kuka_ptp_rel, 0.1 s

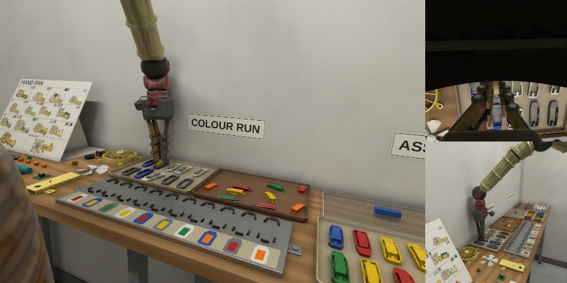R joints -17 49 23 64 -6 45 20, 715 189 43, 0 -8 -100, 1 -100 8, 10. Torso joints 288. Base. Camera 85 -257 267, 90 38 -22, 40 -92 4

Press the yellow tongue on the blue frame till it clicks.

GRIP(7.0)
